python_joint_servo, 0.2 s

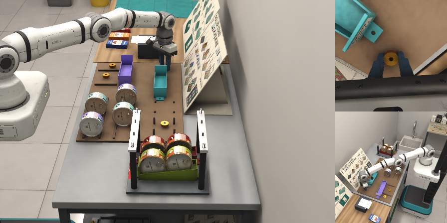R joints -44 86 21 0 73 0, 608 537 24, 0 0 -100, -70 71 0, 27. Torso joints 610. Base. Camera 616 -1439 1044, 0 84 -54, 100 0 1
arm.servo_j([-0.775, 1.498, 0.375, 0.001, 1.267, -0.005])
arm.gripper.move(0.027)
torso.move(0.610)
base.move(0.000, 0.000, 0.000)

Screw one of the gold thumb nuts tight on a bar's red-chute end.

arm.servo_j([-0.775, 1.480, 0.394, 0.001, 1.265, -0.005])
arm.gripper.move(0.022)
